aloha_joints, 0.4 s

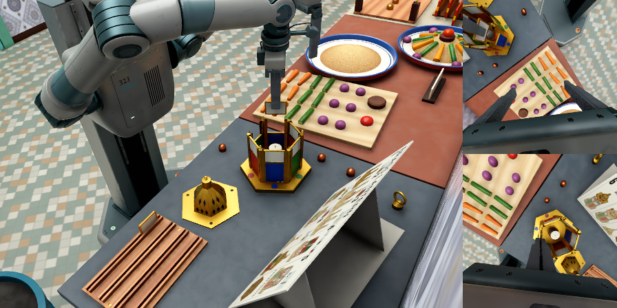R joints 133 -5 -115 73 -40 81 29, 558 123 185, 0 0 -100, 57 -82 0, 3. L joints 151 51 -124 105 -52 98 -64, 482 340 241, 0 0 -100, -94 34 0, 128. Torso joints 486. Base. Camera 1076 -572 794, -53 52 -67, 75 66 -8
[2.636, 0.888, -2.172, 1.838, -0.914, 1.704, -1.124, 1.00, 2.322, -0.087, -2.006, 1.279, -0.702, 1.419, 0.512, 0.02, 0.486, 0.000, 0.000, 0.000]

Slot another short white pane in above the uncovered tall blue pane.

[2.636, 0.888, -2.172, 1.838, -0.914, 1.704, -1.124, 1.00, 2.303, -0.081, -2.018, 1.325, -0.721, 1.373, 0.533, 0.00, 0.486, 0.000, 0.000, 0.000]
